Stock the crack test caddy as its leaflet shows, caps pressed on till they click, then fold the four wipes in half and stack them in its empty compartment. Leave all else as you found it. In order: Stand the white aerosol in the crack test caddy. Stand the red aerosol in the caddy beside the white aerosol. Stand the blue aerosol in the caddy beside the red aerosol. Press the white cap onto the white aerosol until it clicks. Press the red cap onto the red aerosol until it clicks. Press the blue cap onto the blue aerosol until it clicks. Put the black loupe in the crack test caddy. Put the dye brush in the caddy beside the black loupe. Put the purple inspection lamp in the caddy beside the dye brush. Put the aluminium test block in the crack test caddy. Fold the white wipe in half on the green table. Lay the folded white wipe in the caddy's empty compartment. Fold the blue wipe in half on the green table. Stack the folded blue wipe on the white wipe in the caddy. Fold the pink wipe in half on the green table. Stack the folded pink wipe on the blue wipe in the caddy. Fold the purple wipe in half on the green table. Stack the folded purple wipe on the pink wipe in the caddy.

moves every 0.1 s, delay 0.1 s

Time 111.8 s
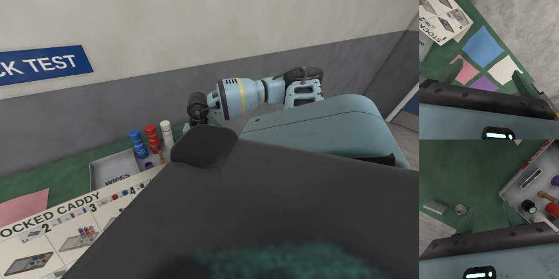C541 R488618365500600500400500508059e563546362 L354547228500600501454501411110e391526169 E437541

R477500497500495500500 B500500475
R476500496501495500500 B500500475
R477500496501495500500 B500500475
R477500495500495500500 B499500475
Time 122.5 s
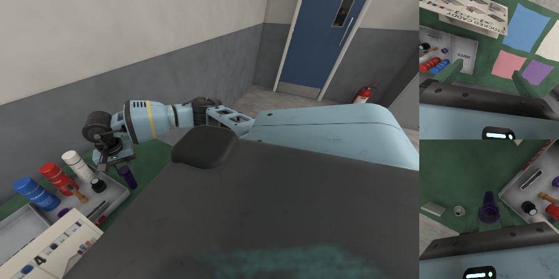C541 R422620340500600500410500457037e496567360 L355547228500600501454501411110e391526168 E437541

R509499505500502500500 B500500511
R510500507500502500500 B500500512
R511500507500503500500 B500500513
R511500507500503500500 B500500514
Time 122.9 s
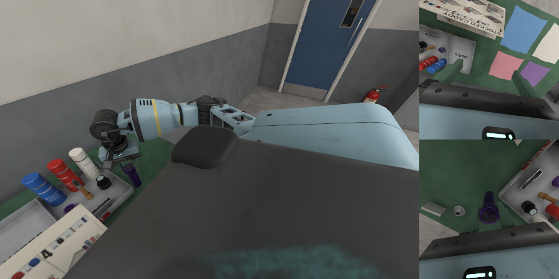C541 R425620342500600500408500460037e500567362 L355547228500600501454501411110e391526168 E437541

R512500508500503500500 B500499515
R513500508500503500500 B500499516
R514500509500503500500 B500500517
R515499509500504500500 B500500517
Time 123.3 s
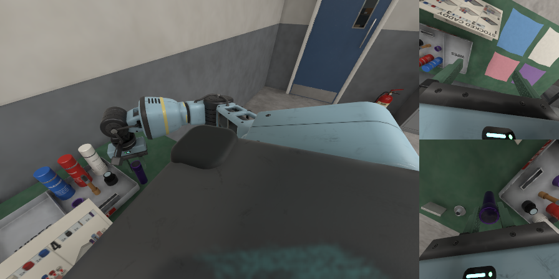C541 R431620346500600500407500464037e506567364 L355547228500600501454501411110e391526168 E437541

R516499508500504500500 B500500518
R517500508500504500500 B500500519
R518500510500504500500 B500500520
R518499510500504500500 B500500521
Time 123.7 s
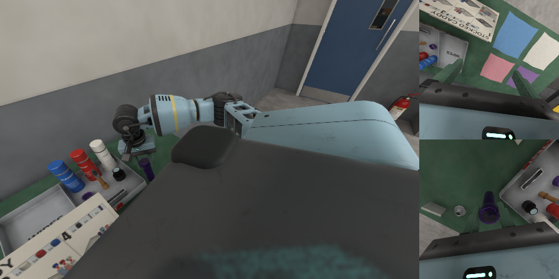C541 R438620349500600500405500470037e513566366 L355547228500600501454501411110e391526168 E437541

R518499509500505500500 B500500522
R519500508500505499500 B500500522
R520500509499504499500 B500499522
R521500509499504500500 B500499523
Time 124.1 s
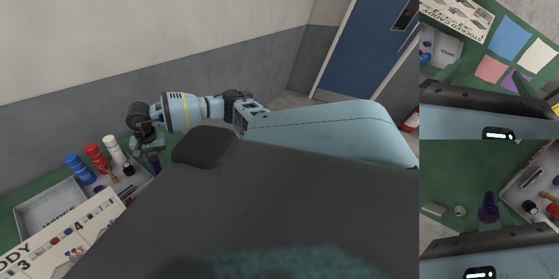C541 R446620353500600500403500477037e521564367 L355547228500600501454501411110e391526168 E437541

R522500509500505500500 B500500524
R522499508501505500500 B500500524
R522499507500505500500 B500500524
R522499508500505500500 B500500525
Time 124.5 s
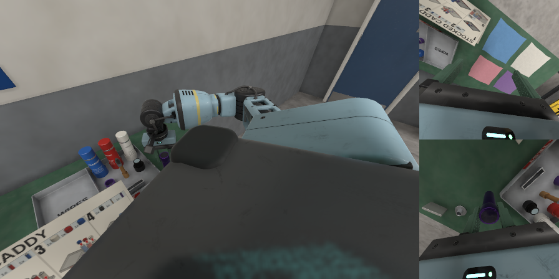C541 R455620357500600500401500483037e531562368 L355547228500600501454501411110e391526168 E437541

R523500508500505500500 B500500525
R524500507500505500500 B500500525
R524500506500505500500 B499500525
R523500506500505500500 B499499525
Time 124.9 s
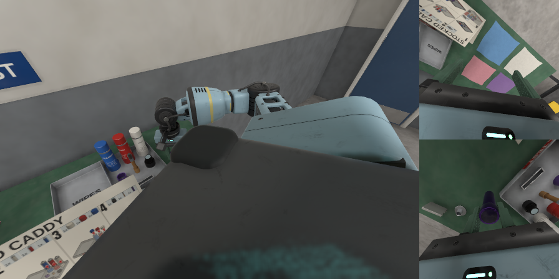C541 R465620360500600500400500491037e541558368 L355547228500600501454501411110e391526168 E437541

R524500505500505500500 B500499525
R524499505500505500500 B500500525
R523500505500505500500 B500500525
R523500503500505499500 B500500524
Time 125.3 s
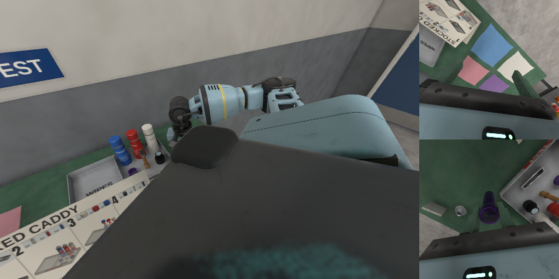C541 R474620363500600500400500498037e550553366 L355547228500600501454501411110e392526167 E437541

R524499503500505500500 B500500524
R524499504500505500500 B500500524
R523500503500505500500 B500499524
R521500502499505500500 B500499523
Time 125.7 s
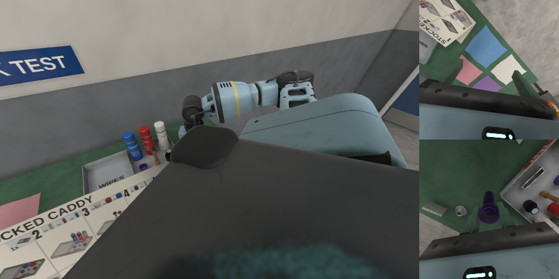C541 R485620365500600500400500506037e561548363 L355547228500600501454501411110e391526168 E437541

R522500502499505500500 B500500522
R522499501500504500500 B500500522
R521499500501504500500 B500500521
R520499501500504500500e516492490 B500500521
